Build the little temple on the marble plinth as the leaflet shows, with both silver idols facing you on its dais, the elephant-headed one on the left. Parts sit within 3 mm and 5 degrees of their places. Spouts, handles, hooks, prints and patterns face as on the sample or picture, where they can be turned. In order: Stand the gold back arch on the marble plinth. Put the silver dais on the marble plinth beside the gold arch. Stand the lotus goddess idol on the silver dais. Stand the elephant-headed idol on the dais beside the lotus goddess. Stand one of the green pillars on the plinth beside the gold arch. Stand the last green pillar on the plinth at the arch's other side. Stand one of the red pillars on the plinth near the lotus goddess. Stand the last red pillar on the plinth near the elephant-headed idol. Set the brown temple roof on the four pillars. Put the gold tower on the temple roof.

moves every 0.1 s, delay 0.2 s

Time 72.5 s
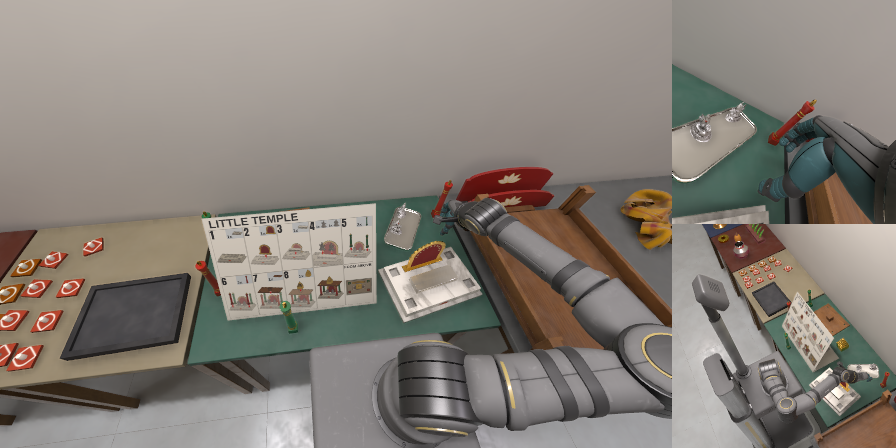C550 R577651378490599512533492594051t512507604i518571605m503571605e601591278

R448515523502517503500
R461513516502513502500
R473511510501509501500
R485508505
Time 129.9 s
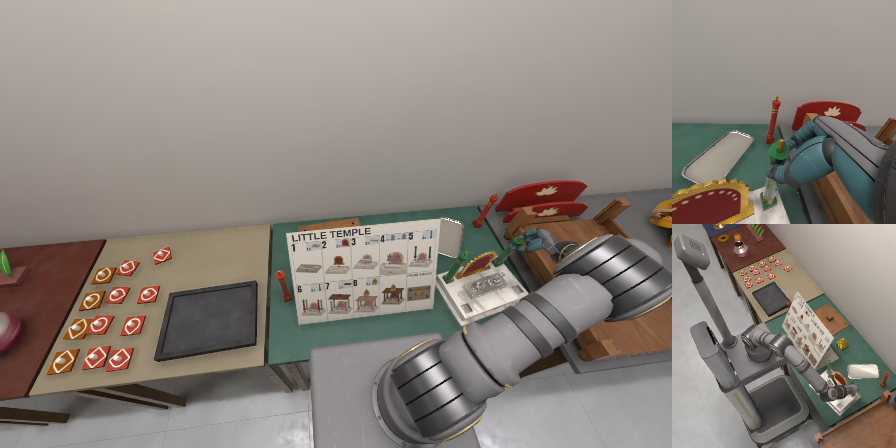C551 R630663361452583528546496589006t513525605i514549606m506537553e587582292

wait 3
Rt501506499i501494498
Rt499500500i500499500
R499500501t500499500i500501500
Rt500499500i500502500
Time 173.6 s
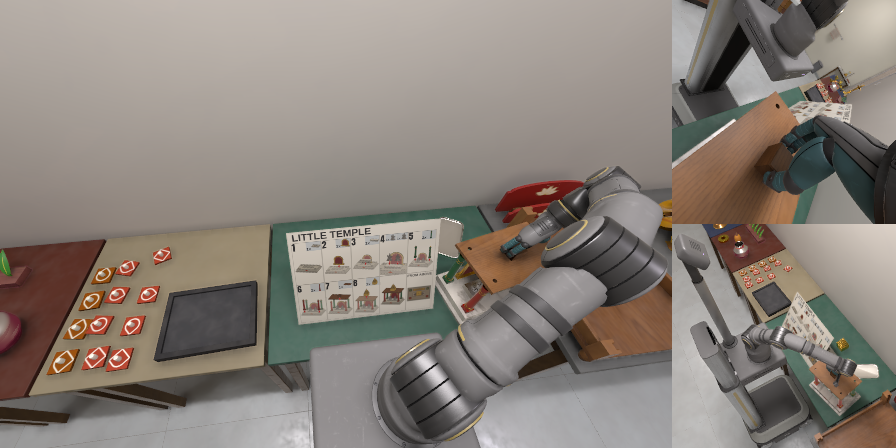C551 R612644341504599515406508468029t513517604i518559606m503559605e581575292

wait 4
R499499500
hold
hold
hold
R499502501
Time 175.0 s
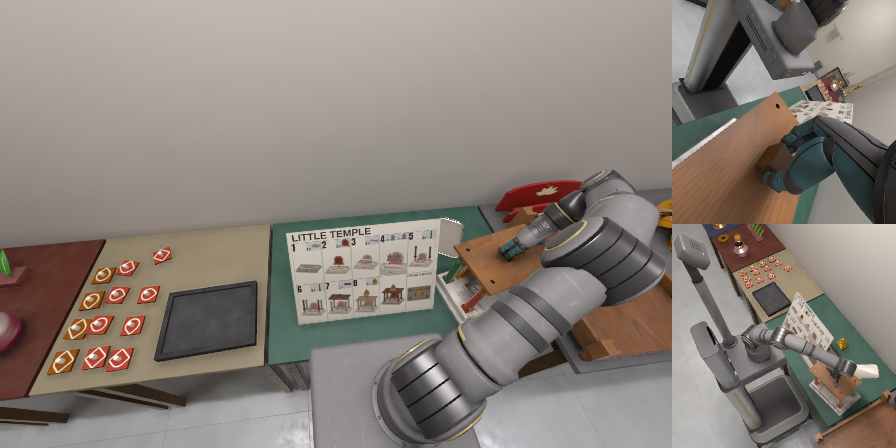C551 R612647342503599515406508468029t513517604i518559605m504559605e582576293

R500507500
R500505500
hold
R499501500
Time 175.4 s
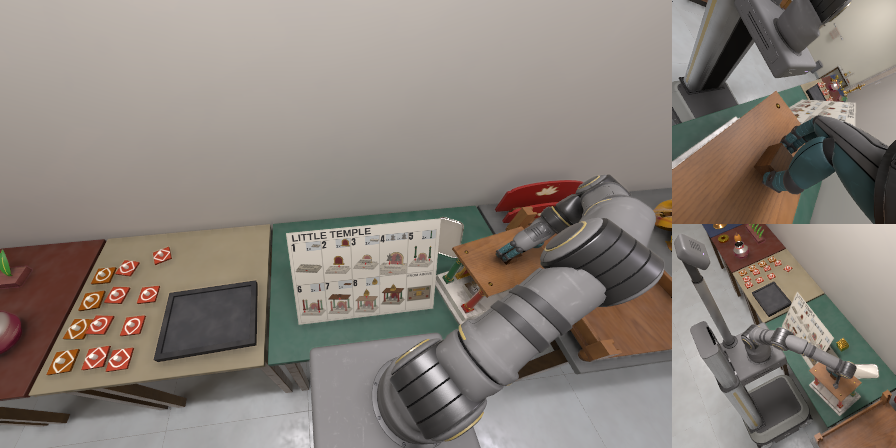C551 R612649342503599515406508468029t513517605i518559605m504559605e582577293

hold
hold
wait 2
R500500501t501508499i500495499m500497499
Rt501500500i500499500m500499500
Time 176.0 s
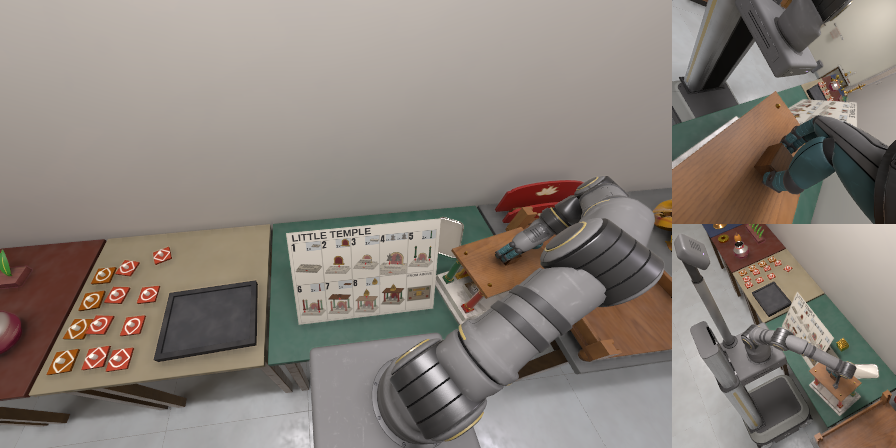C551 R612650342503599515406508468031t513515605i518559606m504559605e582577293

Rt500499500i500501500m500501500
Rt500499500i500502500m500502500
Rt500499500i500502500m500503500
Rt500498500i500503500m500503500
Rt500493500i500509500m500508500
Rt500488500i500514500m500513500
Rt500490500
hold
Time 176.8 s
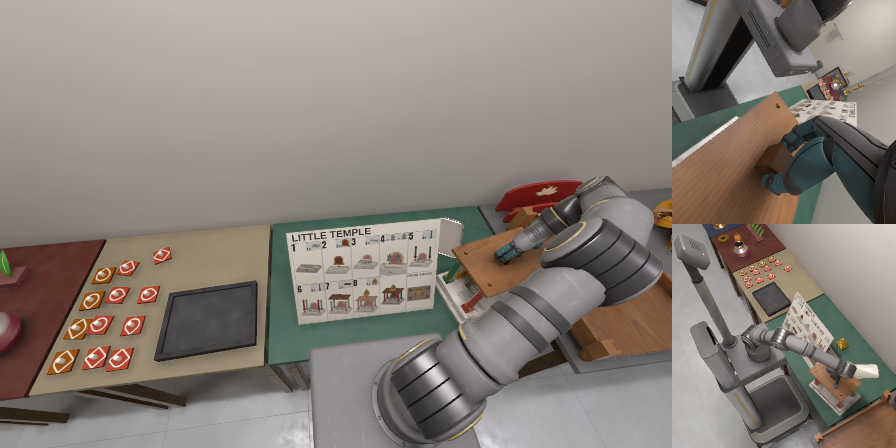C551 R612650342503599515406508468043t513511605i518566606m504566605e582577293

Rm499503500
hold
R500497500
R499491500
R499486501t500501500
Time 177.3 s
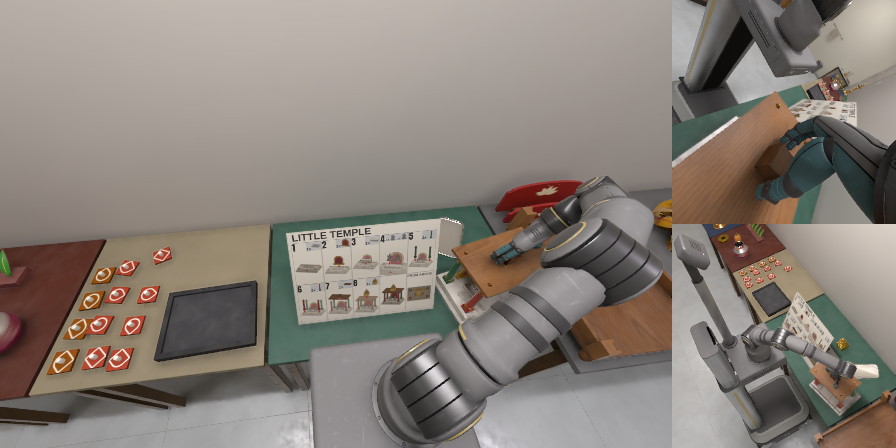C551 R612650342503599515406508468061t513502605i518575606m503575605e582577293

R498482503
R494481511500502500500
R487481522500504499500
R479482535499505499500
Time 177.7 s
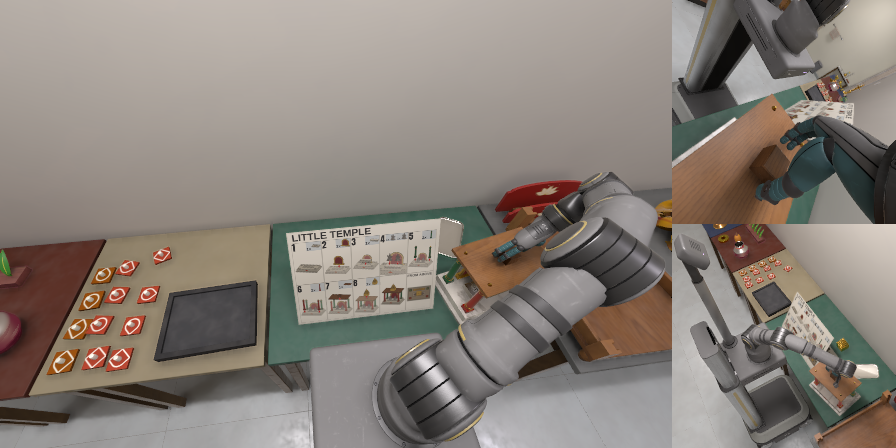C551 R612646342503599515406508468060t513503605i518575606m503576605e581575293

R471484546499507498500
R464489552499507499500
R459494555499508500500
R455503552498507501500
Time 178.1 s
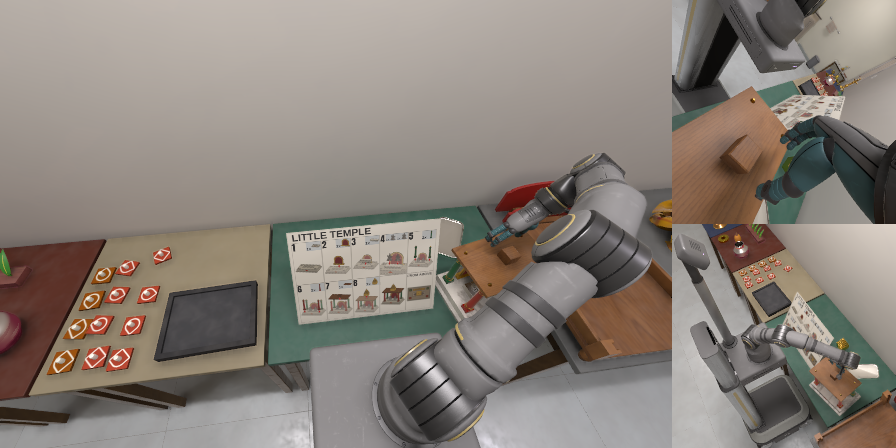C551 R605640353505599513404509474060t513503605i518575606m503576605e578576298

R452514546498505503500
R450524538497504504500
R449533531497502506500
R447537526497502506500
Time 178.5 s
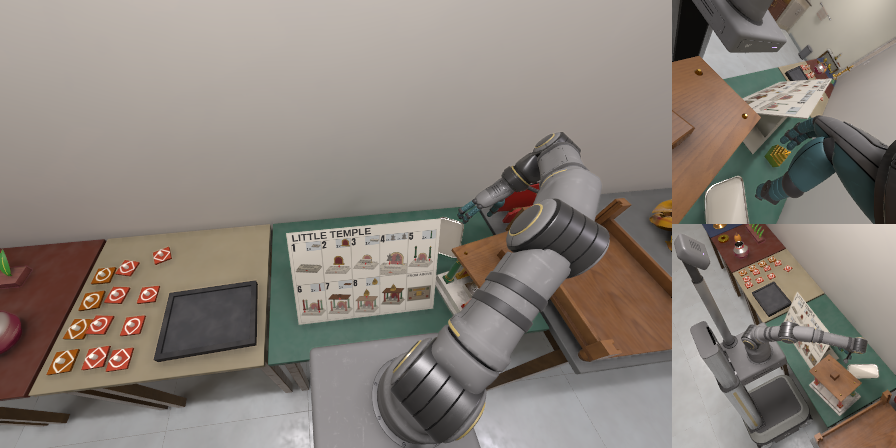C551 R591642369505599511402507480060t513503605i518575606m503576605e574581306

R446538524496501504500
R445537522496502502500
R444536521495502501500
R446535519496502500500
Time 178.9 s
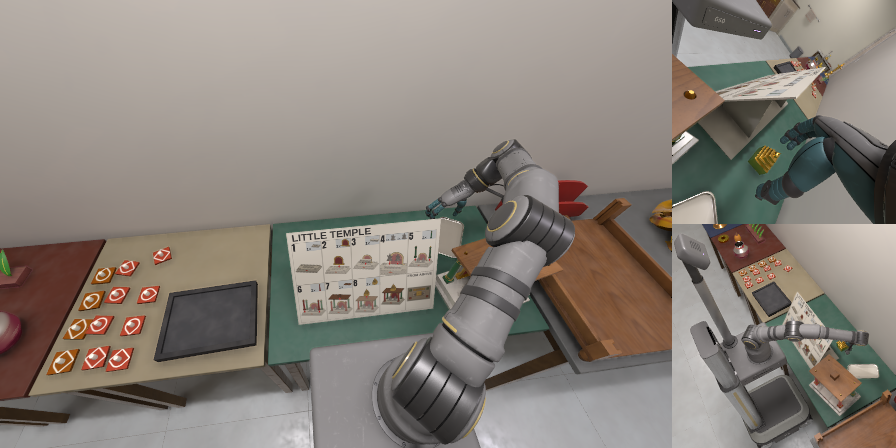C551 R574653377500600506402501482060t513503605i518575606m503576605e571586313

R450533518496502500500
R460528514497502500500
R472523509
R484515505499501500500
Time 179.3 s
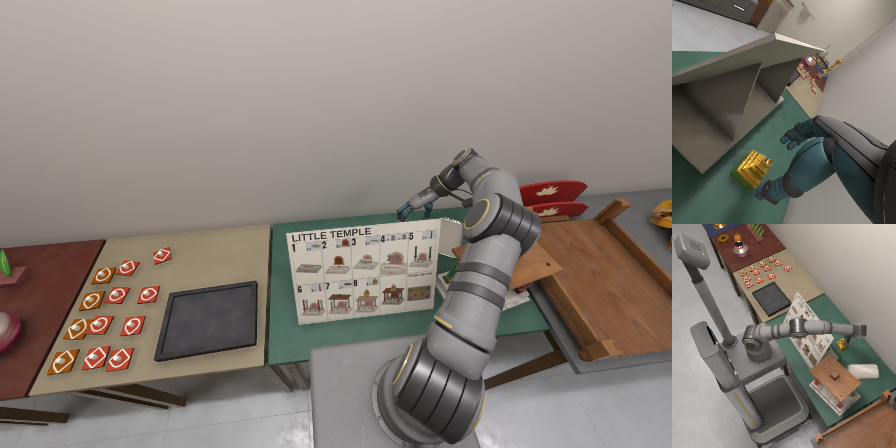C551 R557665383500600501401500484060t513503605i518575606m503576605e565592319

hold
hold
R500501501
hold
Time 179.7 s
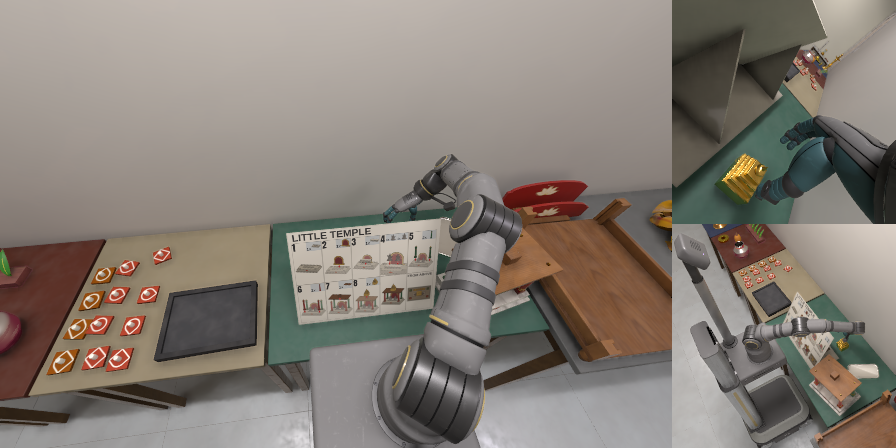C551 R551669385500600500401500485060t513503605i518575606m503576605e564594321

hold
hold
hold
hold
hold
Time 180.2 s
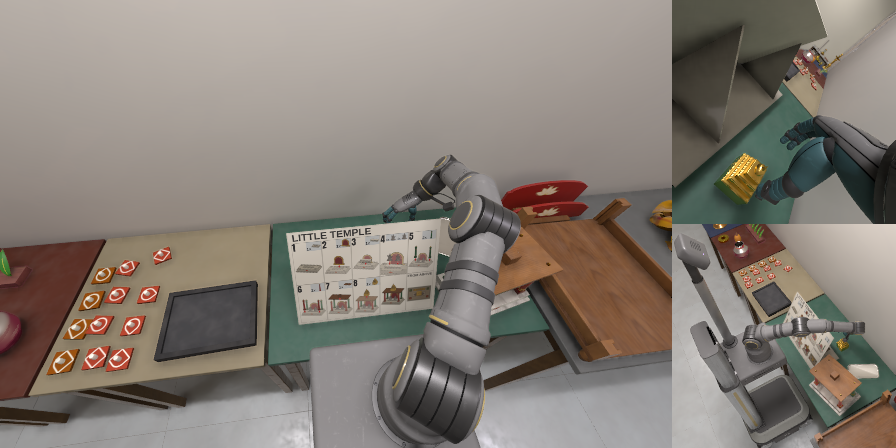C551 R551670385500600500401500486060t513503605i518575606m503576605e564594321

hold
R501500499
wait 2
R500499500
hold
R500500500t500501500i500498500m500497500
R500504500t500504500i500496500m500495500
R500509500m500495500
R500518500i500496500m500495500
